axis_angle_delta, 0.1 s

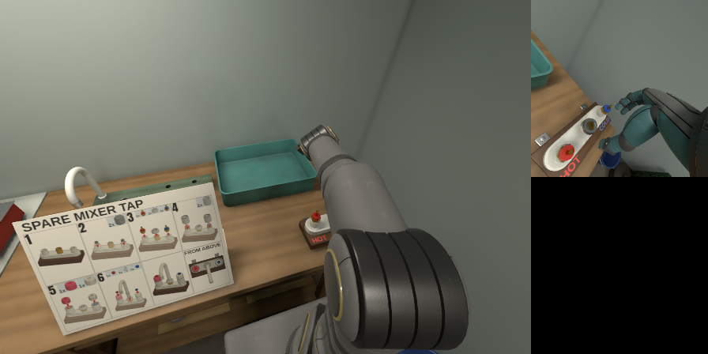R 373 -191 205, 0 0 -100, 10 -99 0, 56, tips 12 5 104, 20 74 105, 6 74 105. Base. Camera 18 134 656, 70 -22 -68, -30 -95 0

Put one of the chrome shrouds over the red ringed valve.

position: -0.1 3.4 3.2; rotation: 0.00 0.00 1.00 13.0; thumb: 0.0 0.1 0.0; index: 0.0 0.0 0.0; middle: 0.0 0.0 0.0
